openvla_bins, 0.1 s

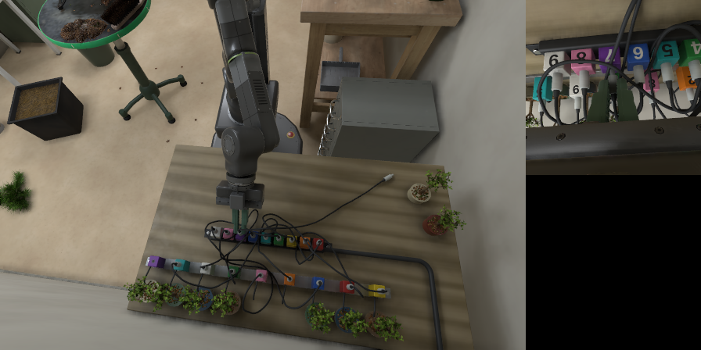R -58 136 678, -4 93 36, 99 9 -11, 8. Base. Camera 740, -7 -41 -91

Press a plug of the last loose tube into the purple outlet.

129 129 129 128 128 128 1 128 128 128
